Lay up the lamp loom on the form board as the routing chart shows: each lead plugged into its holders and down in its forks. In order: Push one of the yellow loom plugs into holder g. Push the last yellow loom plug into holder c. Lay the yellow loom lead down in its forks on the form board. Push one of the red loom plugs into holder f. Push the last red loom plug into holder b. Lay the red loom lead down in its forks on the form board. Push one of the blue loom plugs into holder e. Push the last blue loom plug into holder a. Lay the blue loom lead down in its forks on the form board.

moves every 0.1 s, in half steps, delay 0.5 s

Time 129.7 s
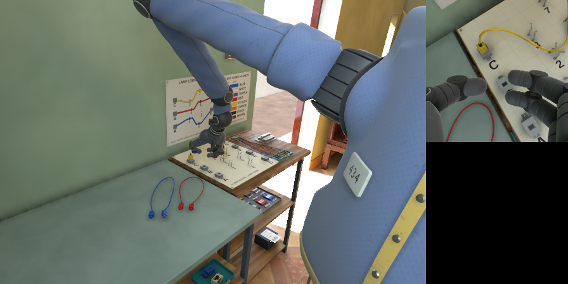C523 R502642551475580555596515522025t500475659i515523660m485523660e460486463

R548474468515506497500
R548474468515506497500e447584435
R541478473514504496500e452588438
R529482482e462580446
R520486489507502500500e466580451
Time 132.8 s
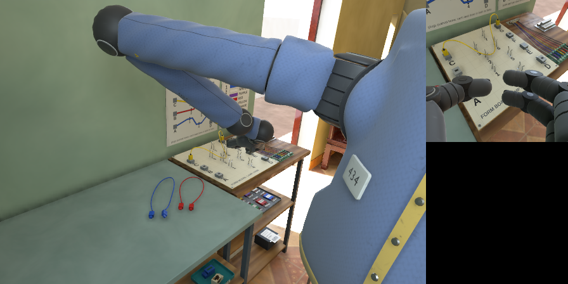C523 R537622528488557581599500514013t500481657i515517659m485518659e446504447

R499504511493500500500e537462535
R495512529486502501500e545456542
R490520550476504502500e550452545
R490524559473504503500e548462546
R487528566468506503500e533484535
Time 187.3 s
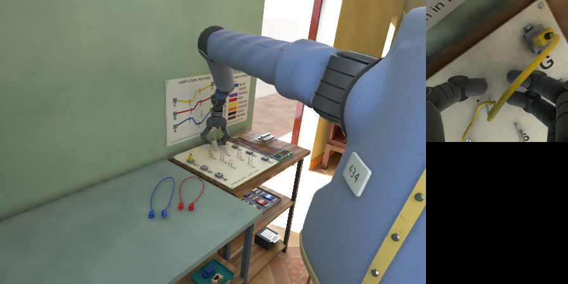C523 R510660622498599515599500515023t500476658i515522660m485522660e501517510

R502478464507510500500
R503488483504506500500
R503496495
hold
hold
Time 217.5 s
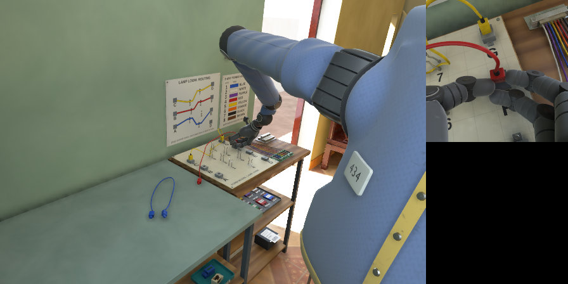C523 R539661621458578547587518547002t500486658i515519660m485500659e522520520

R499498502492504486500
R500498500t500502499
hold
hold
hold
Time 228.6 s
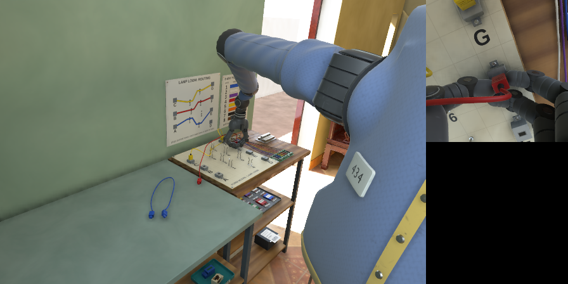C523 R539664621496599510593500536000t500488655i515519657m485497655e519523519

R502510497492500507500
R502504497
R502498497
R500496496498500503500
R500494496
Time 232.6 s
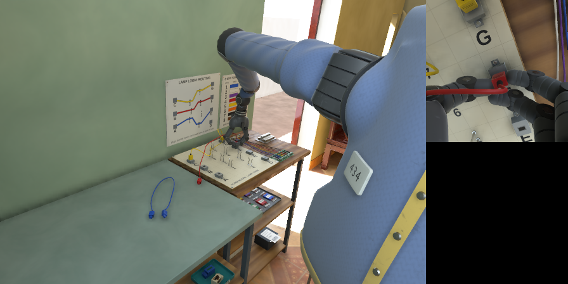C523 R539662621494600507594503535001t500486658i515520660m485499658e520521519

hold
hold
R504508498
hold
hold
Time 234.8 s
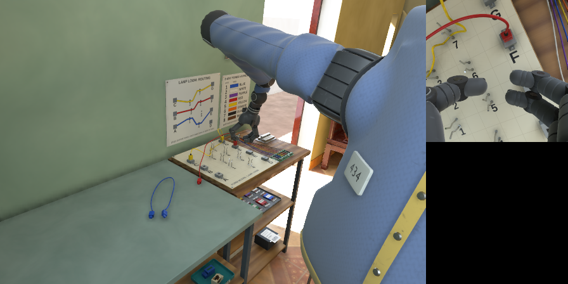C523 R542646601477595521594517529026t500475658i515525660m485523660e505508511

R435496405459542495500
R435498408458542492500
R437502409458542490500
R438510411460540486500
R439520414462536483500e503498502
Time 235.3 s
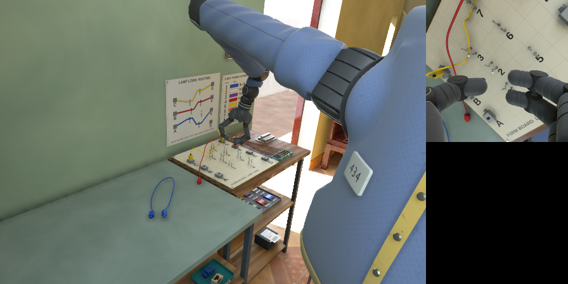C523 R525639575475597502595525482025t500475658i515523660m485523660e494493500

R440532415464530482500e504504505
R444540420470526480500
R455538437478518485500
R469530457485512489500
R488514477
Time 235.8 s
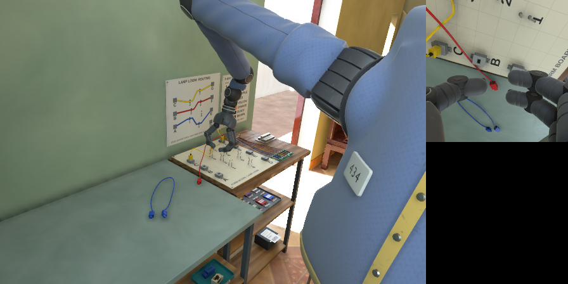C523 R508642550480595476582503442025t500475658i515523660m485523660e490487495

R498502492
R502496497
hold
hold
hold
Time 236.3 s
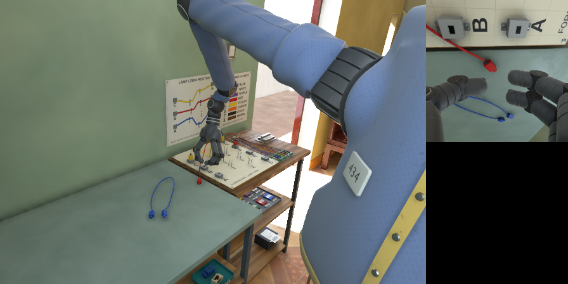C523 R498652536487592462571482431025t500475658i515523660m485523660e488489494

R497508498493496500500
R493520496486490501500
R490538497478482501500
R487550495473478503500
R488550493475480504500
R489542491479484504500
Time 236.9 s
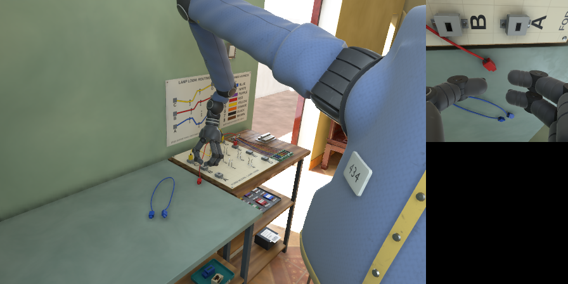C523 R498652536487591462571482432025t500475658i515523660m485523660e489490496

R492534486486490504500
R496526484492494502500
R496516484
R498510487
hold
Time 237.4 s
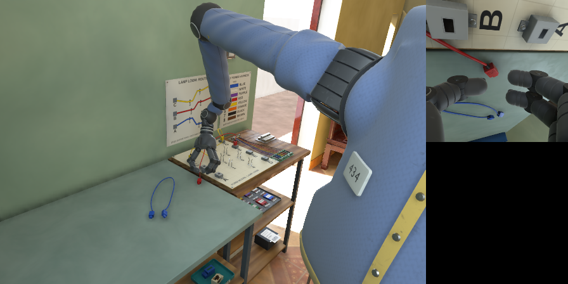C523 R494664534493581441581470450025t500475659i515523660m485523660e502509509

Rt500498501
Rt500497502
hold
hold
R502500492497496498500t500496503
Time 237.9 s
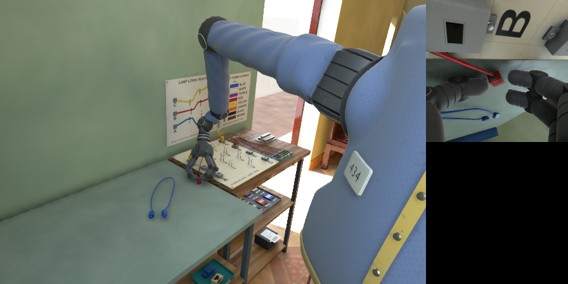C523 R493669532494578437584470454024t500477657i515523660m485523660e504513511

R500496493497494498500
R498496492
R501498489498498496500t500496502
R503500490
R502504492t500498501
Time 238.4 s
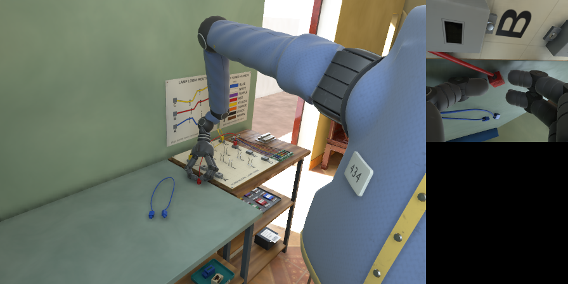C523 R493669532493578438584471454024t500477657i515523660m485523660e503513510

hold
hold
R501500494
R501496494498502496500
Rt500499500
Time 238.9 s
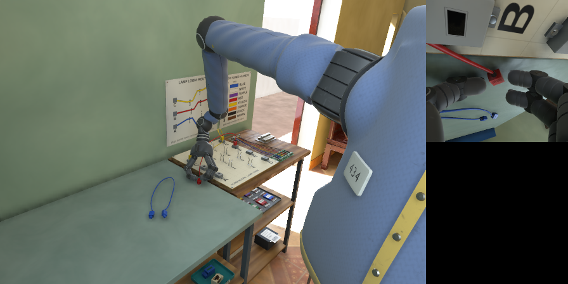C523 R492668531495578437585470456027t500474659i515523660m485523660e502513510

R502498492
R502500492
R501504494
hold
R503504495t500500501
R503504495498500499500
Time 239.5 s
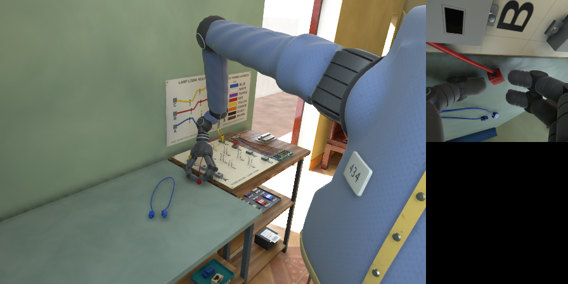C523 R492668531495578437584469456027t500474659i515523660m485523660e502512510

hold
hold
hold
hold
hold
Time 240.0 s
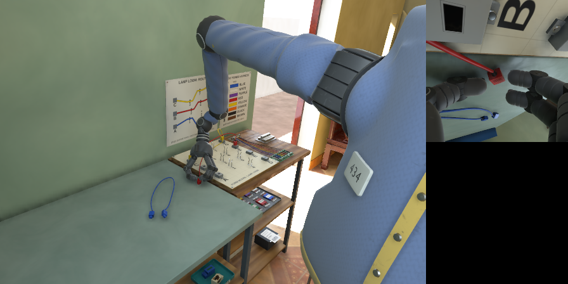C523 R492668530494578437584470455026t500475658i515523660m485523660e502513510

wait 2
R506500494
Rt500498501
hold
R503502495t500499501
hold
R503498495500500504500
R504496493499500509500
R504498493
R504502493t500501499
R501504494500500500500
R501506494
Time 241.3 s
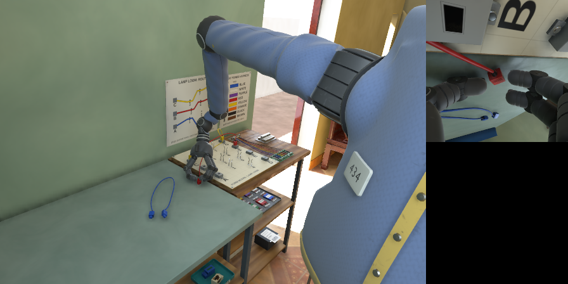C523 R492668530494578437585471455026t500475659i515523660m485523660e503512510

hold
hold
R503504495499500502500t500504500i500496500m500496500
R504504493t500505501m500495500
R505502491497500501500i500495500m500495500
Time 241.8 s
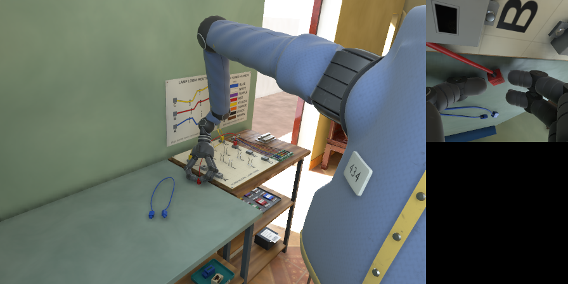C523 R492669530490578438586475455026t500475658i515523660m485523660e503513510

R504502493498500499500t500504500i500496500m500495500
R503504495t500503500i500496501m500495500
R501504494t500503500i500496501m500495500
Rt500503500m500495500
R500504496t500504500i500496501m500495500
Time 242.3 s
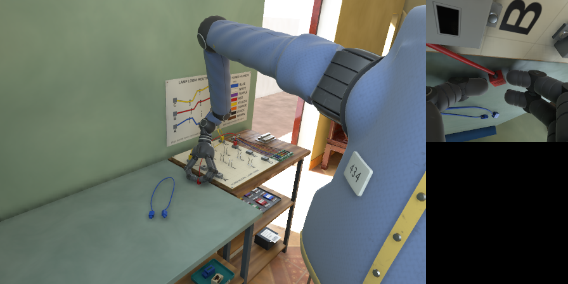C523 R492669530489578438586477455019t500479658i515520660m485520660e503513510

Rt500499500i500501501m500495500
Rm500495500
Rt500501499i500499500m500500499
Rt500504498i500497500m500499498
Rt500507497i500494499m500497497
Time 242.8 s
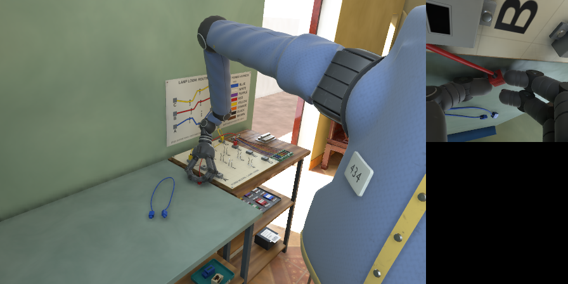C523 R492669529489578438586476455010t500483659i515518659m485513660e503513510

R502502497t500507497i500493499
R501500498m500497499
R501498498m500498499
Rt500507496i500491498
R502498497500500500500i500490497m500498499
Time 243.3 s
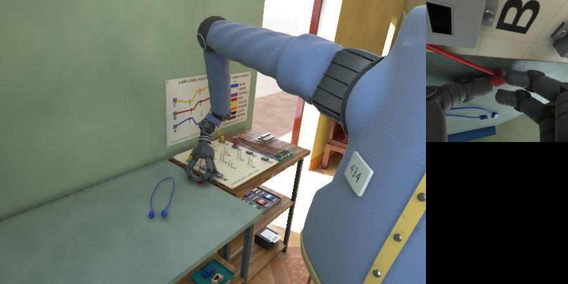C523 R492670529489578438586476455007t500484658i515519658m485508659e503513510

R502496497
R502486497
R502474497501500503500
R503456499507498508500t500505498i500492497m500501501
R505444503516494516500t500502499i500494498m500503502
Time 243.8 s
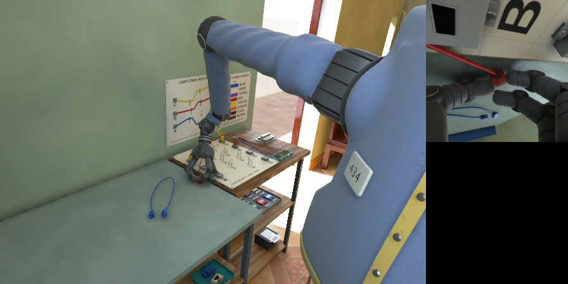C523 R492669530489578438586476455004t500485658i515520659m485505657e503513510

R505440507527490525500
R507442511537486533500
R510448515543482534500t500504499
R511454518547480531500t500505498i500493497m500499500
R510462522549480528500t500505497
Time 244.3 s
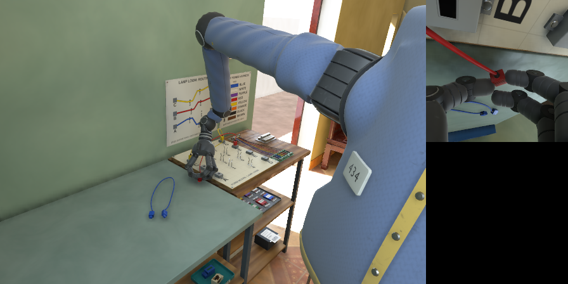C523 R492663530487580441587481455003t500485658i515519660m485504657e498505506

R510470522551480527500t500506496i500492496m500498499
R509480524552480525500t500507496i500491496m500498499e487486483
R511486525553480521500i500490496m500498499e492494491
R510492527555480517500i500490495e493504496
R510498527557480514500t500508496i500489495m500498499e498514503
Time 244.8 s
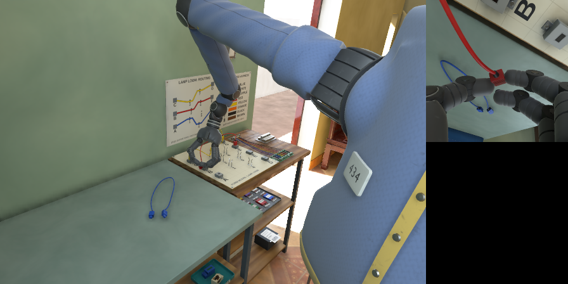C523 R493650535470591470593522471005t500485659i515519660m485506658e484490492

R509508528556482511500e501522510
R509518528553486507500e506530517
R508530530553488505500
R507536532549488503500
R507532527538492501500
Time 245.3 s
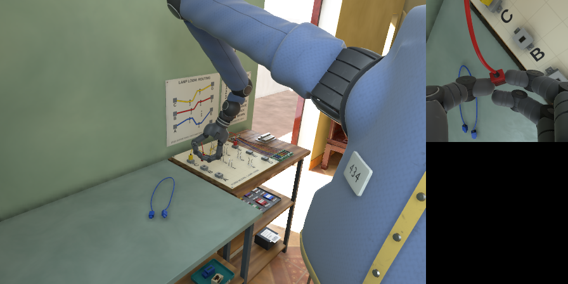C523 R495646544454589507589545507003t500485659i515519660m485503657e481488488

R504524516527496502500
R503512506513498501500
Rt500506497m500501501
R501498498502500501500t500504498i500491496m500503502
Rt500503498i500492496
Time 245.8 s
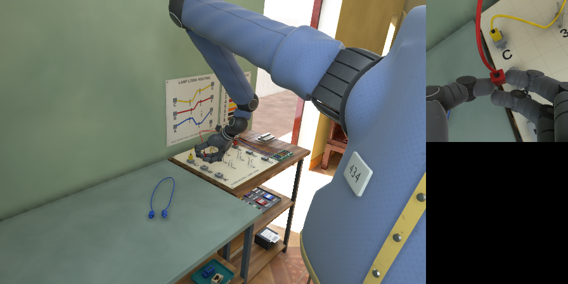C523 R497652553448577537584539538002t500486659i515519661m485502656e483495492

hold
hold
R504504498502500497500
R505510496506498494500
R504514493506496494500
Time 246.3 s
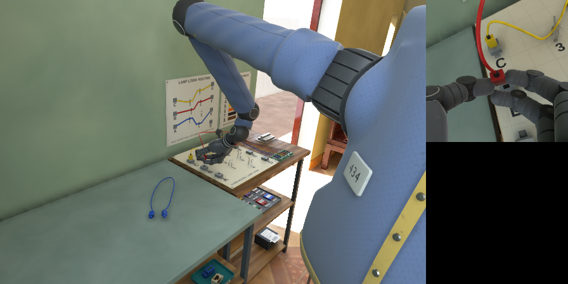C523 R497655555447572545583534545003t500485659i515519661m485504658e485500495

R506514494506498494500
hold
hold
hold
hold
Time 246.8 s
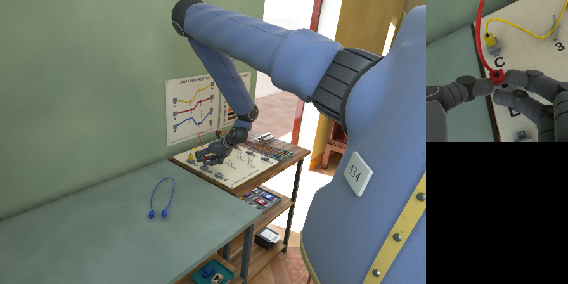C523 R498657555448572546583531546004t500485659i515519660m485505658e484501494

hold
R503500499
R503502499
R503502499
R501502498501498498500
R501502498497498494500
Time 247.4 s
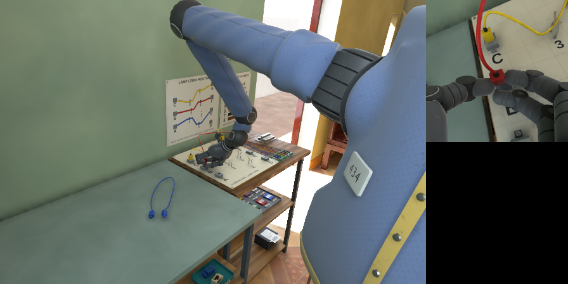C523 R498659555449572547584528547004t500485659i515519660m485505658e483502494

R502500497490500490500e482492483
R502496497485500482500t500503499i500492496
R504494498482500478500
R502496497481500477500t500505498i500491496m500499500
R503496499482500476500t500506497i500491495m500499499
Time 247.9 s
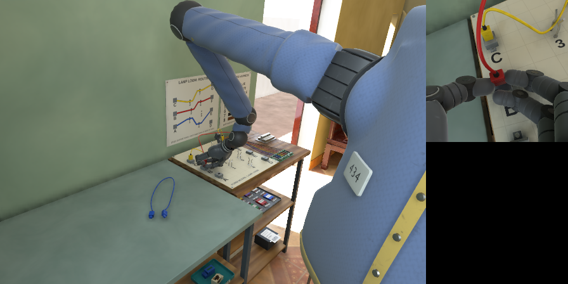C523 R498660555450574546584527548004t500485659i515519660m485505658e482503493

R503498499480498475500t500504498i500493496m500501500
R504498498481498477500
R503496499489500487500m500501500
Rt500505498i500492497m500499500
Rt500504498
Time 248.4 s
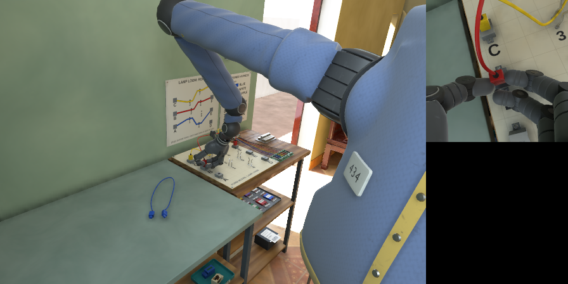C523 R499661554465588533588518544004t500485660i515518660m485504658e472499483

hold
Rt500506497i500491496
Rt500507496i500491495m500499499
hold
R502498497m500499499
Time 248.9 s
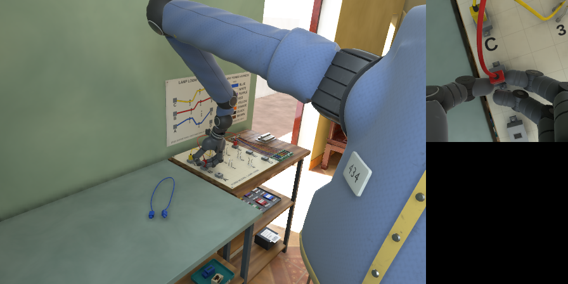C523 R499661554474593525589513543004t500484660i515518660m485505658e468499479

Ri500490495e507504508
Rt500508496m500498500
Rt500510495i500488494m500497499
R501500498t500511494i500487493m500497498
Rt500512493i500486493m500497498
Rt500514492i500485492m500497498
R503502499t500515491i500483491m500496498
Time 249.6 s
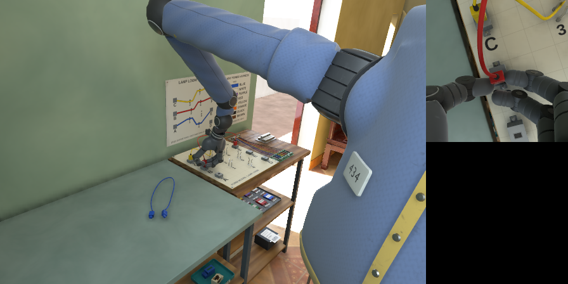C523 R499661554474593525589513543004t500485659i515518660m485504657e469498479

R503504499498500499500
R504506498t500515491
R503510499
R503512499
R503512499
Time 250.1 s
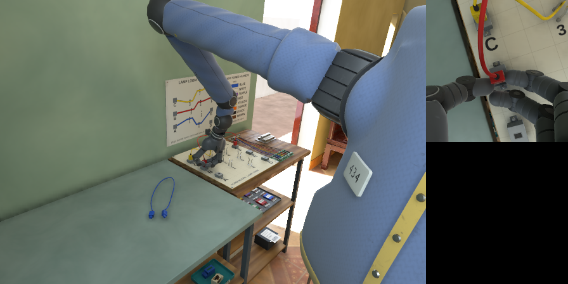C523 R499661554474593526589513543002t500485659i515518660m485500655e469498479

R501508498
R501510498
R501512498
Rt500512495i500483493
Rt500514493i500485496
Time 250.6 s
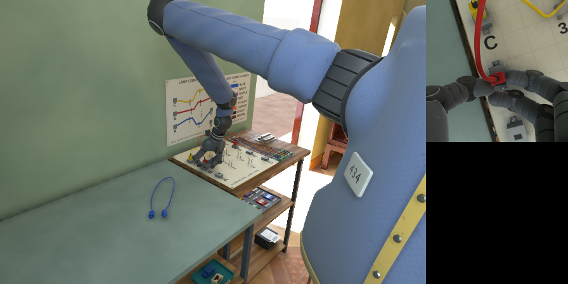C523 R499662554475594525589512543000t500487658i515518659m485499655e469500480

hold
hold
R501504498
R501496498
R500494500
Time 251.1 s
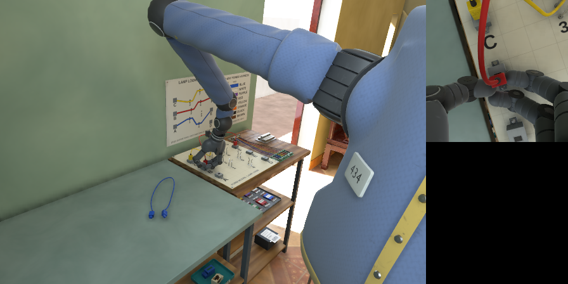C523 R499663554475593525589512543000t500488657i515518658m485499655e469500480

R498494499
R497496501t500513492i500483493m500496498
R497498501
R500500500
R501502498
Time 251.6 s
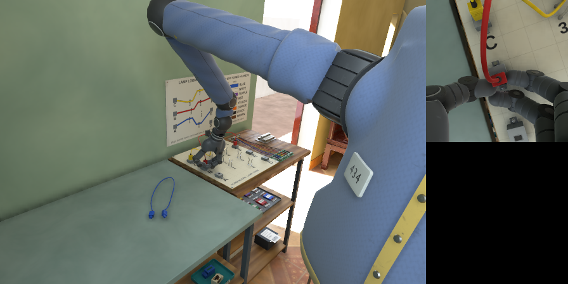C523 R499662554475594525589512543000t500489658i515519660m485500656e468499479

R503502499t500509495i500488495m500498500
R501502498t500506497i500490497m500501501
Rt500508495i500488495m500499500
R501502498t500510494i500487494m500498499
Rt500511493i500485493m500496498
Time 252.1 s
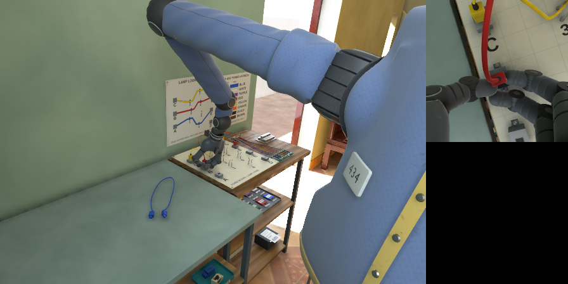C523 R498663555475594525589513543000t500489658i515517660m485500656e468500479

Rt500513492i500483492
Rt500514491i500482491m500495497
R501498498
R502494497
R500494496500506500500
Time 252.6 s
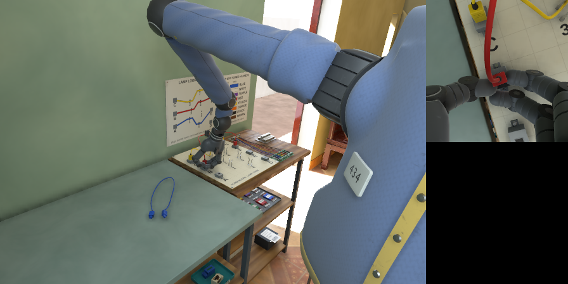C523 R498663555475593525589513543000t500489658i515519661m485500656e468500479

R500496496500512500500t500513493i500483492m500496498
R500498496500510500500t500510494i500484493m500498499
R500500496t500512493i500483492m500497498e505504507
R500502496t500513492i500482491m500496497
R501504498t500514492i500481491m500495497
hold
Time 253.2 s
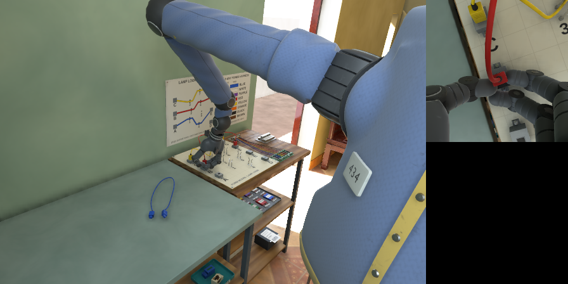C523 R498662555476594526591513539000t500489658i515519661m485500656e468499478

hold
hold
hold
R501502498
R501504498
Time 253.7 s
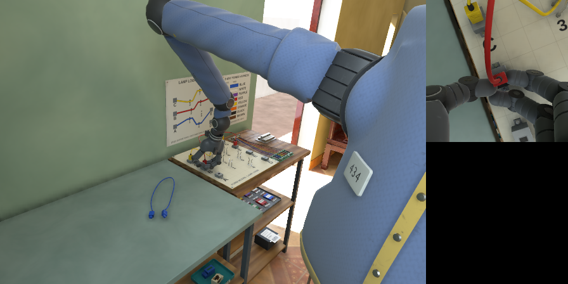C523 R498663555476594526592512538000t500489658i515519661m485500656e468499478

R502506497
R502508497
hold
R501506498
hold
hold
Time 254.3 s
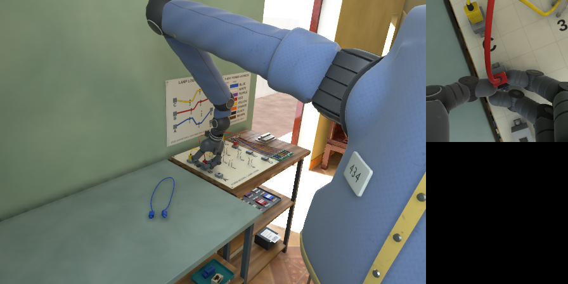C523 R498663555476594527592512538000t500489658i515519661m485500656e468499479

R501510498
R501512498
R501514498t500514492i500483493
R501516498
R502516497
R502516497
hold
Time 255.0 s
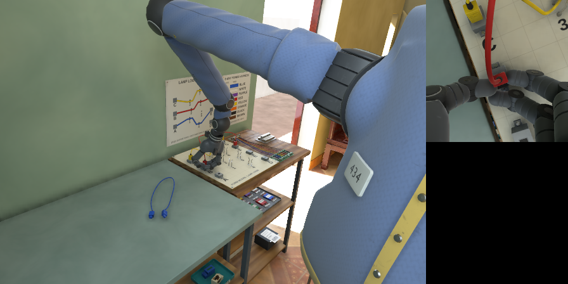C523 R498664555476593527592512538000t500489657i515519660m485499656e468500479

R502516497
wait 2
R502510497
R502504497
R502498497
R502496497
R502494497
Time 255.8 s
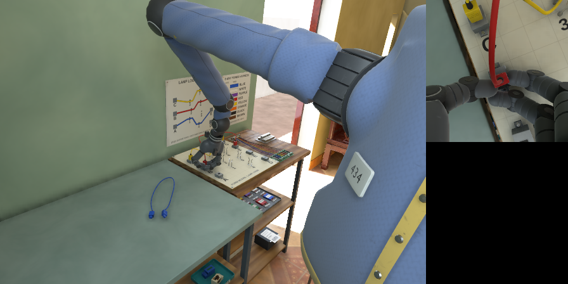C523 R498664555476593527592512538000t500489656i515519660m485499655e468500479

R502492497
hold
Rt500512493m500496498
Rt500513491i500481491m500495497
hold
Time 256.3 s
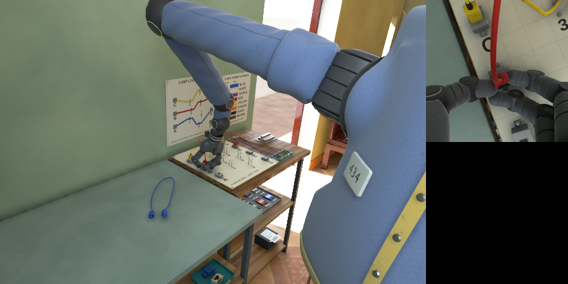C523 R498663555477594526592512538000t500490657i515520661m485499656e468499478

hold
Rt500510493i500483492m500498498
R500498496t500507495i500486494m500500499
Rt500505497i500488495m500501501
Rt500504498i500489496m500502502
R499496497t500504498i500490496m500502502
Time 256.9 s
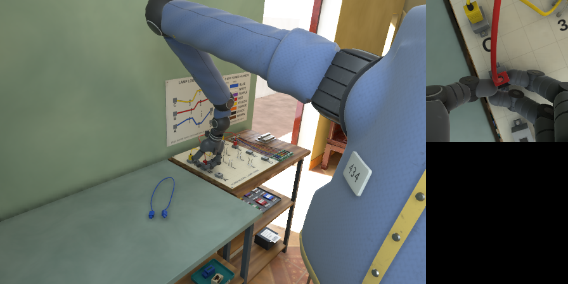C523 R498663555477594526592512538000t500490658i515520662m485499657e468499478

Rt500503498m500503502
R499494497i500491497
R499492497t500503498
R499492497t500503498
R499492497i500492497m500501500
hold
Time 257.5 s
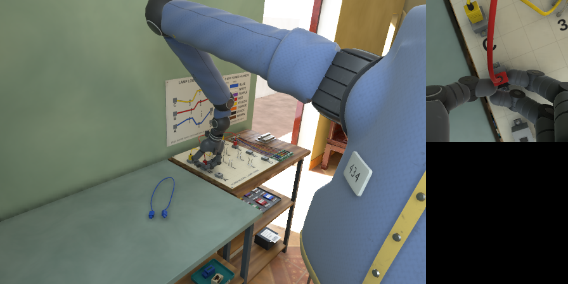C523 R498663555477594526592512538000t500488659i515520662m485501658e467499478

Rm500501500
hold
Rt500503497
Ri500493498
Rt500502498
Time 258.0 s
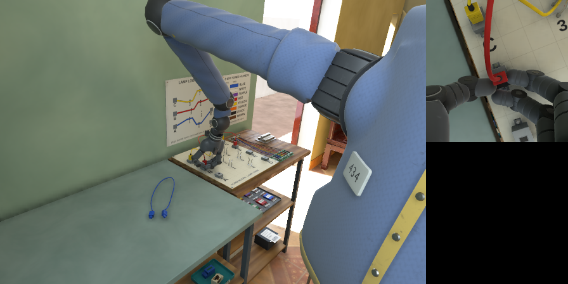C523 R498663555477594526592512538002t500488659i515520662m485504659e467499478

hold
R498492499
R498490499
R498488499m500501501
R501488498i500494498
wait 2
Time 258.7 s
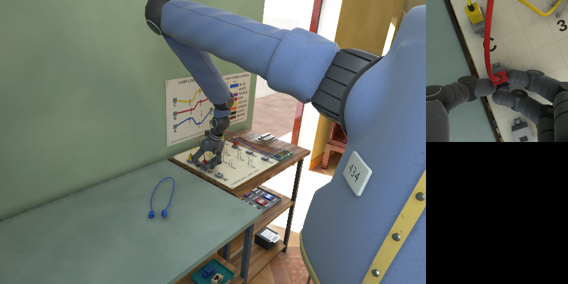C523 R498662555477594526592512538002t500487659i515520662m485504659e467499478

hold
R501494498
R501494498
R501492498
hold
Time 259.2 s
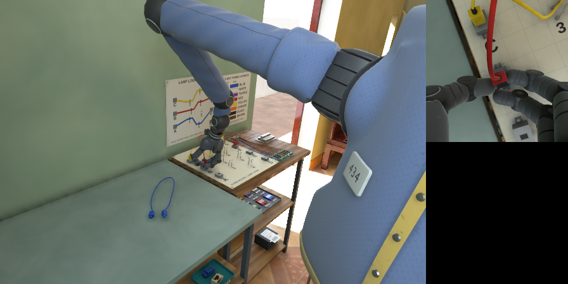C523 R498661555477594526592512538003t500487659i515519662m485505660e467498477

hold
hold
R504496498502496501500t500505497i500493497m500499499
R505496499502492501500t500508495i500491496m500497498
R508496498t500509494i500490495m500496497
